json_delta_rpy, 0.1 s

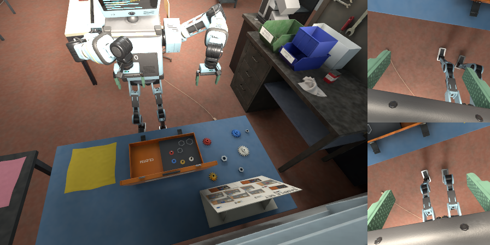R 495 -20 441, 0 0 -100, 0 -100 0, 110. L 440 405 378, 0 0 -100, 0 -100 0, 110. Base. Camera 1176 115 1041, -57 13 -81, 15 99 5

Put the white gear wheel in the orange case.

{"base": {"forward": 9.5, "left": 16.1, "turn_left": 0.7}}
